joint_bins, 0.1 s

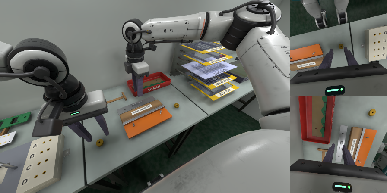R joints 114 33 -109 91 -71 85 -39, 495 -167 82, 1 -1 -100, -100 -4 -1, 32. L joints 127 19 -113 113 -60 70 79, 354 46 76, 0 0 -100, 4 100 0, 46. Torso joints 229. Base. Camera 144 -36 403, 65 -32 -69, -44 -90 0

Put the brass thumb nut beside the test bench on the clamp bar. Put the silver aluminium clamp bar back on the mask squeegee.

127 127 128 132 127 126 133 65 127 130 125 131 125 125 133 92 128 128 128 128
